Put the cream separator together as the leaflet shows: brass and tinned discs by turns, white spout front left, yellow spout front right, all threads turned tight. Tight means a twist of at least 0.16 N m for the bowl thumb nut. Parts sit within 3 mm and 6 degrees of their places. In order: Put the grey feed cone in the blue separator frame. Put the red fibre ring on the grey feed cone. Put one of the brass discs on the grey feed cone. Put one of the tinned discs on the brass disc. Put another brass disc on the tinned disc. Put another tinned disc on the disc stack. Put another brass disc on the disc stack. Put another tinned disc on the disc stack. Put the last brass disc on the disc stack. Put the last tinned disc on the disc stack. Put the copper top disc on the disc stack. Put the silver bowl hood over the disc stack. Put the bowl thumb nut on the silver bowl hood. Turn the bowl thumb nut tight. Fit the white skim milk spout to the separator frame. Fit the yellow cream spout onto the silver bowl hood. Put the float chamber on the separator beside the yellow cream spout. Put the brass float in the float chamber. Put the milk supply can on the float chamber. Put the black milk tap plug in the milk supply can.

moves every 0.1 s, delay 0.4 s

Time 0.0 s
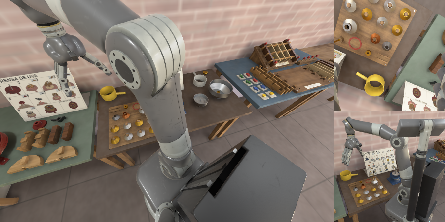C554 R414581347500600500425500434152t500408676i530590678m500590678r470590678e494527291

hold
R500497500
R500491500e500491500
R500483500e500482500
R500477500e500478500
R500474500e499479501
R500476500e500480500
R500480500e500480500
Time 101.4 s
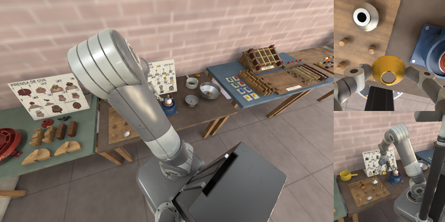C554 R472653381502600502584498554052t500460676i530595676m500535678r470603673e478532295

R541496522500494500500
R534504517500497500500
R525510512500499499500
R514510508
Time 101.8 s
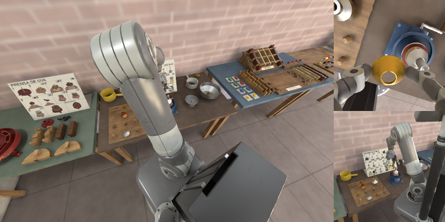C554 R495646393501600502577498564052t500460676i530595677m500535678r470603673e483532302

R507508504
R503504501501500500500
R501501500
hold
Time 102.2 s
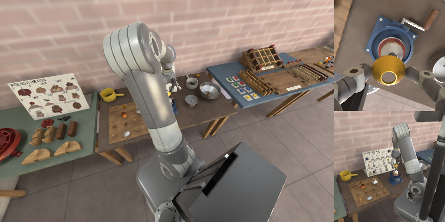C554 R504649397502600501576498565052t500460676i530595677m500535678r470603673e484535310

hold
R501503500
R501508500500500499500
R500514500
R500519500
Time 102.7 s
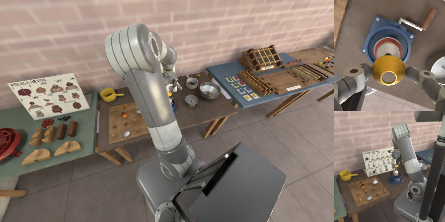C554 R505650398502600502576498565052t500460676i530595677m500535678r470603673e483535311

R500522500e492508510
R500522500e492509511
R500521500
R500520500
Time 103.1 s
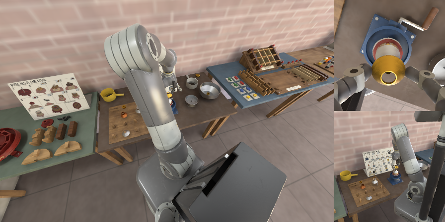C554 R505656398503600502576497565052t500460676i530595677m500535678r470603673e482537314

R500516500
R500510500t500505499m500494499r500504498
R500504500t500502500m500498500r500501499
Rt500499500m500501500r500501500
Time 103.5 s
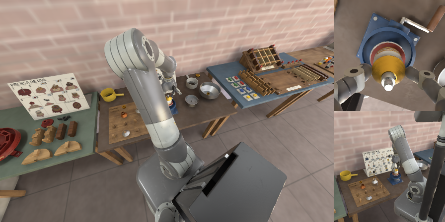C554 R505665398502600502576497565051t500460676i530595677m500535678r470603673e479541319

Rt500498500m500502500r500499501
Rt500496500m500503500r500496503
Rm500503500
Ri500504498m500503500r500502499
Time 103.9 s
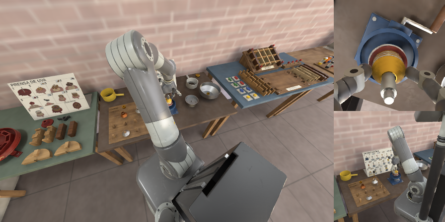C554 R505668398502600502576497565053t500460676i530595677m500536678r470604673e478542320

Rt500499500i500512493r500510494
Ri500519490m500502500r500512492
Rt500501500i500520488r500516489
Ri500517488r500510493
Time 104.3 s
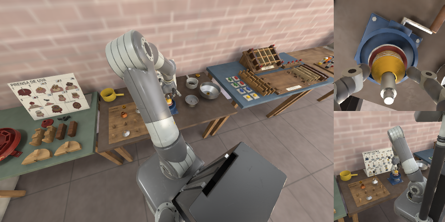C554 R505668398502600502576497565059t500456676i530596676m500539678r470601674e478542320

Ri500510491r500511491
Ri500509492r500508493
R500499500t500499500i500507494m500501500
R500494500i500507494
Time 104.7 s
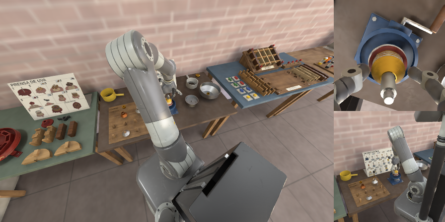C554 R505668398502600502576497565060t500457676i530616665m500541678r470616664e478542320

R500487500i500503497r500502498
R500475500i500504496
R499465499
R495461496
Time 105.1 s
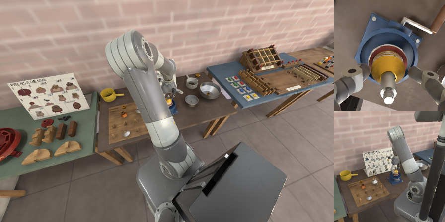C554 R505667398502600502576497565061t500457676i530621660m500541678r470623658e478541319

R490464492
R480475485
R471488479
R464500474
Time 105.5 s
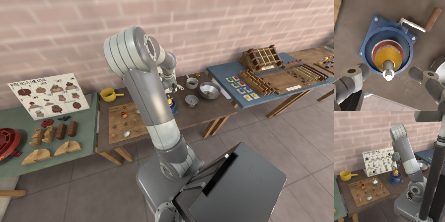C554 R504653397502600503576497565062t500456676i530620661m500541678r470624657e482536312

R459510470499499500500
R458517469499497500500
R459520469500496500500e494498484
R460522470500494500500
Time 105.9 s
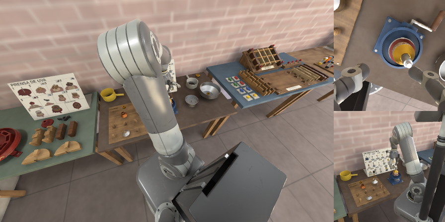C554 R492647389502600503576496565062t500456676i530620661m500541678r470625657e485531300

R460523470499492501500
R460524471499492501500
R461524471500492500500
R461525470500492500500
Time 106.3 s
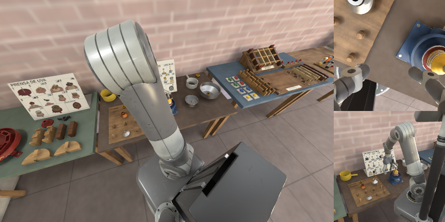C554 R474655375503600503572496570062t500456676i530620661m500541678r470625657e483530293

R460524470500492501500
R461524471500492501500
R460523471500492501500
R460522470500492501500
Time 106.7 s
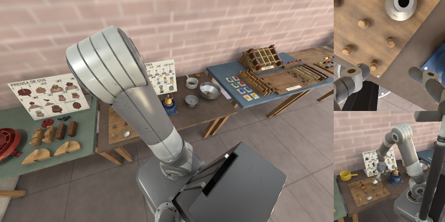C554 R457666362503600502562496578062t500456676i530620661m500541678r470625657e476532289

R460520470500493501500
R463516472500494501500
R469512476500496501500
R478507484500498501500e489507491
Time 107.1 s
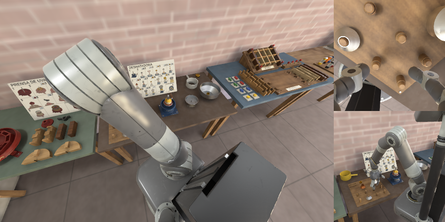C554 R439677349502600503552496585062t500456676i530620661m500541678r470625657e467535286

R487503491
R494501495
hold
R500500500
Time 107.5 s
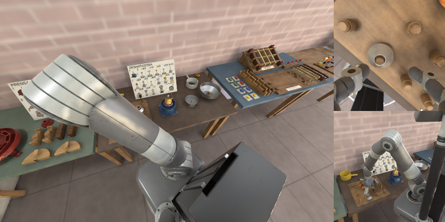C554 R425682339502600503547496588062t500456676i530620661m500541678r470625657e460539281

hold
hold
R501503500
R502506499
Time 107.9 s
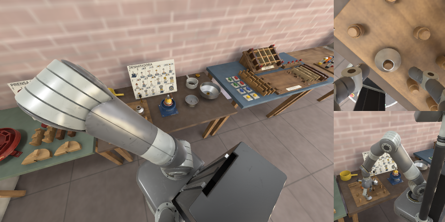C554 R424683337501600503547497588062t500456676i530620661m500541678r470625657e459539281

R502512499
R501516500
R500520501
R500520500
R500515500
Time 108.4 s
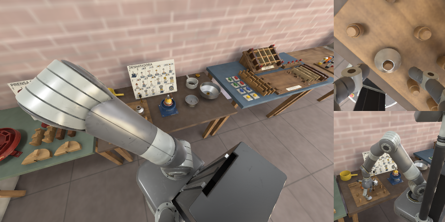C554 R424685337501600503547497588062t500456676i530620661m500541678r470625657e458541282

R500508500
R500504500
hold
R500501500
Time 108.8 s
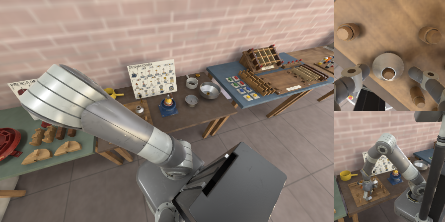C554 R425693337502600503546497589062t500456676i530620661m500541678r470625657e453545285

Rt500504500m500496500
Rt500505500m500495500
hold
Rt500505500m500495500
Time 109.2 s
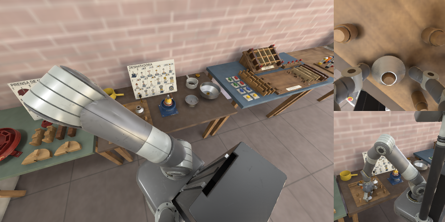C554 R424694337501600503547497588061t500456676i530620661m500541678r470625657e452545285

Rt500505500m500495500
Rt500505500m500495500
Rt500502500i500504496m500498500
Rt500504499i500502498m500494498r500496503
Rt500506499i500497502m500491498r500493506
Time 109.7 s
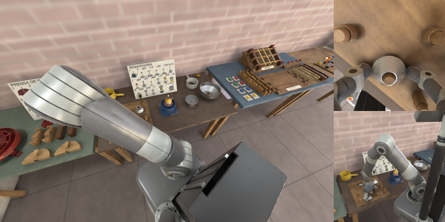C554 R424694337501600503547497588052t500460676i530620661m500535678r470625657e453545285

Ri500494505r500492506
Rt500507499i500493505m500491498r500492506
Ri500495503r500492506
Ri500496503r500492505
Ri500494504r500492505
R501497500i500493504r500492505
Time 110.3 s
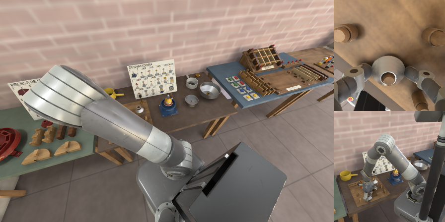C554 R424694337501600503547497588050t500460676i530614666m500534678r470618662e453545285

R501492500i500497502r500493504
R501483500500499500500i500498501r500493504
R503475502i500497501r500493504
R509469507500497499500i500498501r500494503
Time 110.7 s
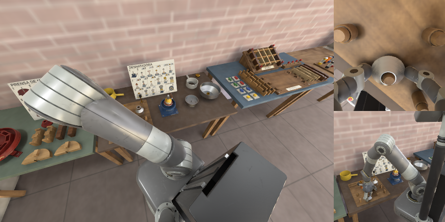C554 R424694337501600503547497588050t500460676i530608670m500534678r470608668e453545285

R516465513500494499500i500497501r500495503
R525464519500491500500i500496502r500495503
R532466524499487500500
R535470527499485499500i500496502
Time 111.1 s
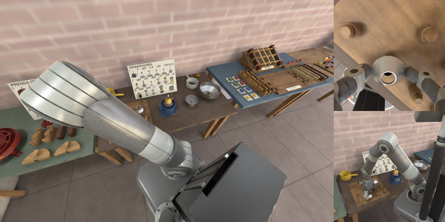C554 R426685338501600503545497589050t500460676i530603673m500534678r470600673e460539282

R537473529500485499500
R538476529500485499500
R540478530500485499500i500498501
R540480531500485499500
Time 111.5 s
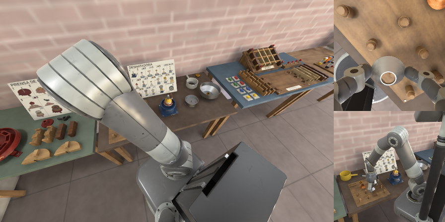C554 R437670347500600503530497595050t500460676i530599675m500534678r470595676e476531285

R540482531500486499500
R541485531500486499500
R541486531500485500500
R541487532500485500500
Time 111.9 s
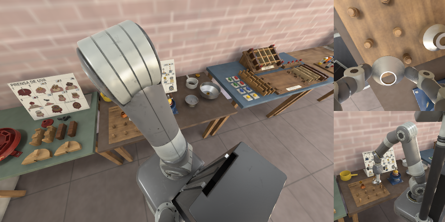C554 R454660360500600503507497600050t500460676i530597676m500534678r470595677e488528289

R542489532500485499500e497503514
R542492532500485499500
R541494532500486499500
R540496530501488499500
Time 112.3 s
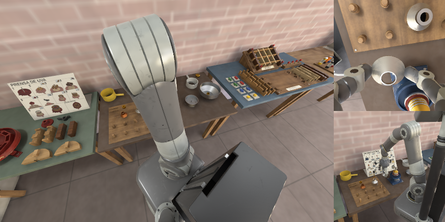C554 R472653373498600503484497599050t500460676i530596676m500534678r470595677e493527293

R536498527501490500500
R529500522500494500500
R523502517500497499500
R515502512
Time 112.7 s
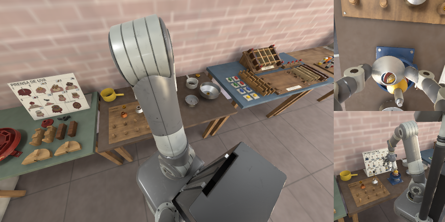C554 R491649388499600502463498593050t500460676i530596676m500534678r470595677e491530302

R509501507501499500500
R505500503
hold
hold
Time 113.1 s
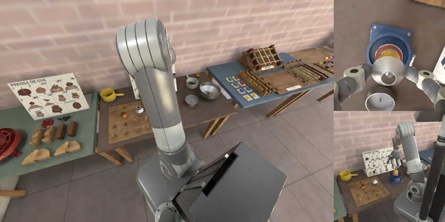C554 R503650396499600502455498589050t500460676i530596676m500534678r470595677e491533310

hold
R500503501
R499507501
R499513501
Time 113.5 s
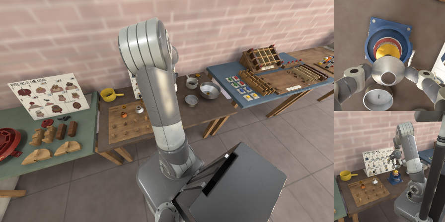C554 R505650398498600502454497589050t500460676i530596676m500534678r470595677e491533311

R500518500
R500520500
R499521500
R500521500
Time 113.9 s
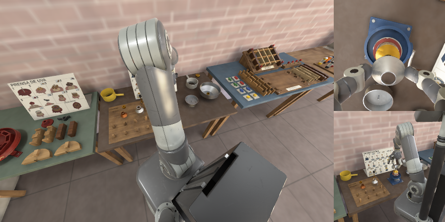C554 R504652398499600502454497589050t500460676i530596676m500534678r470595677e490534313

R501520499
R500514500e494505506
R500508500t500505499m500494499
R499504500t500502500m500498500
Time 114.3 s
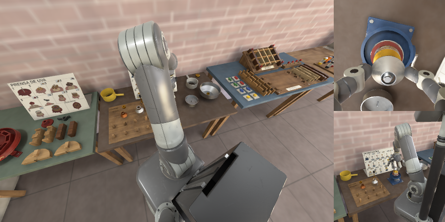C554 R504661398499600502454498589050t500460676i530596676m500534678r470595677e488537317

Rt500499500m500501500
R500500500t500498500m500502500
Rt500496500m500503500
hold
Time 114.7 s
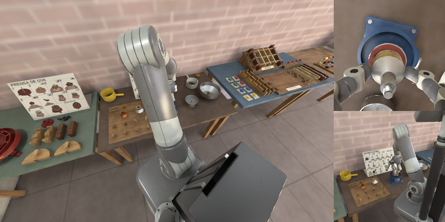C554 R504667398499600502454497589050t500460676i530596676m500534678r470594677e486538320

hold
Rt500500499i500512494m500503500r500513494
Rt500501500i500517490r500517491
Rt500501500i500521487r500517490
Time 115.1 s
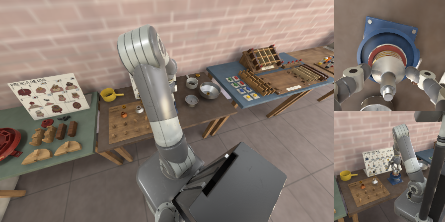C554 R504667398499600502454497589055t500458676i530596676m500537678r470594677e486538320

Ri500516488r500512491
Ri500512491r500512491
Ri500508493r500512491
R500499500t500498500m500502500r500509493
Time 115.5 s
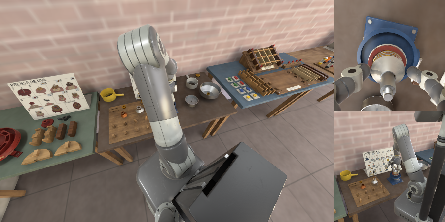C554 R504667398499600502454497589059t500457676i530611668m500539678r470609669e486538320

R500495500
R498490500
R491487498t500499500r500501499
R482488496
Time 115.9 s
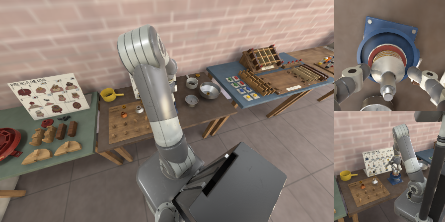C554 R504667398499600502454497589059t500457676i530623658m500540678r470623658e486538320

R469493494
R458499491t500504500m500496500
R451504490t500512500m500489500
R449507490500499500500t500506499i500498501m500491498r500500499
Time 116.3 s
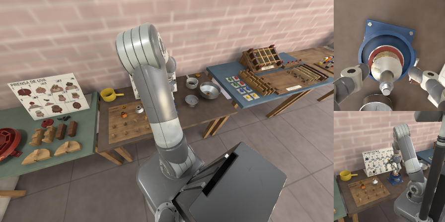C554 R498661397499600503455497589062t500456676i530624657m500541678r470623658e486536316

R449510489t500502500i500501500m500498500r500502498
R449511489500499500500t500505500m500496500r500502498
R449511490t500509499i500499502m500488498r500502498e477507494
R449512490501499501500t500503500i500501500m500498500r500504497e476509494
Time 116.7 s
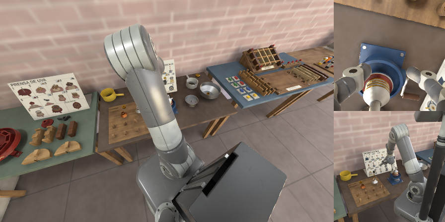C554 R477663393499600503454497589046t500463676i530623658m500533677r470622660e480536311

R449512489t500505499i500499501m500493499r500503497
R449512489500499501500t500500501i500501499m500504502r500504496
R449512490
R449513490500499500500i500503497
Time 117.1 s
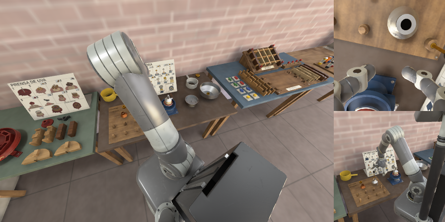C554 R457668388499600503453497588034t500468675i530624658m500526676r470621661e471540308

R449512489
R451511490
R456509491500499501500
R463507492i500504496
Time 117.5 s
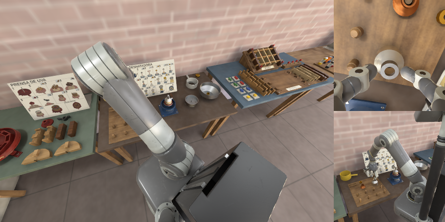C554 R434673384499600503452497588038t500468676i530622659m500529678r470624657e460545307

R474505494
R484503497
R493501499
hold
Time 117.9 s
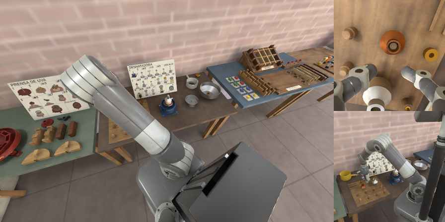C554 R415678380499600503451497587038t500468676i530622659m500530678r470625657e451552305

hold
hold
R501504500
R501509500
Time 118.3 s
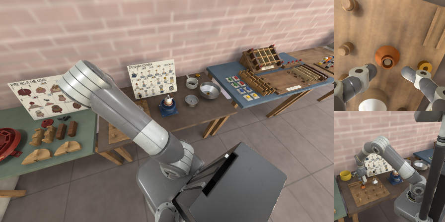C554 R410679379499600503451497587038t500468676i530622659m500530678r470625657e449553305

R501516500e493507501
R501520500
R500517500501500500500
R500511500
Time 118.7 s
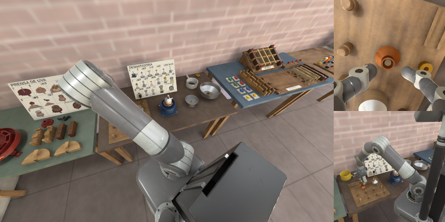C554 R411681379498600503451497587038t500468676i530622659m500530678r470625657e449554305

R500505500
hold
hold
Rt500505500i500503498m500495500
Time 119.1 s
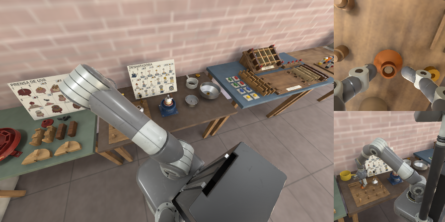C554 R411688379499600503451496587038t500468676i530622659m500530678r470625657e446557306

Rt500506500m500494500
hold
Rt500506500m500494500
Rt500506500m500494500
Rt500506500m500494500
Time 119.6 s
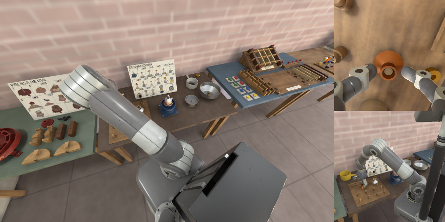C554 R411688379498600503451496587035t500470676i530623658m500528678r470625657e446557307

Rt500501499m500498499
Rt500503498i500498502m500494497r500498502
Rt500506497i500493506m500489495r500494505
Rt500508497m500487495r500493506
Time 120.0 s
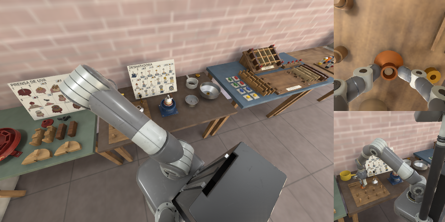C554 R411688379498600504451496587023t500476676i530624657m500522679r470625657e446557307

Ri500492506r500492506
Ri500492506m500489497r500492506
Ri500492506r500492506
Ri500492505r500492505
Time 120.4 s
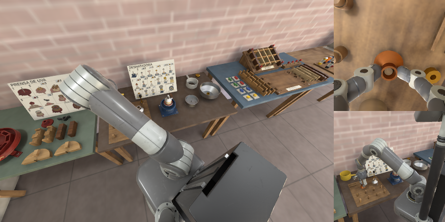C554 R411688379498600503451496587021t500476676i530621660m500521678r470622659e446557307

Ri500492505m500489496r500492505
Ri500492505r500492505
R500496500i500492505r500492505
R500492500i500492505r500492505
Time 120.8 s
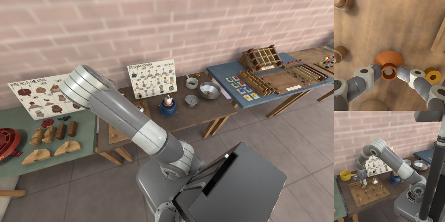C554 R411688379498600503451496587020t500476676i530612667m500520678r470612666e446557307

R501484500i500493503r500491504
R503476500
R510469502
R518466503i500497501r500498501
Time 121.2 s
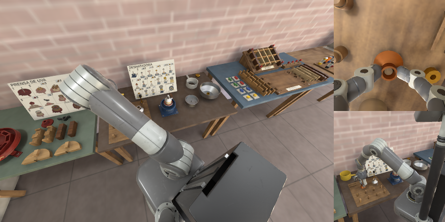C554 R411687379498600504451496587020t500476676i530603673m500520678r470603672e446556306

R527465506499499500500
R535466508499498500500
R541469508
R544472509500499499500
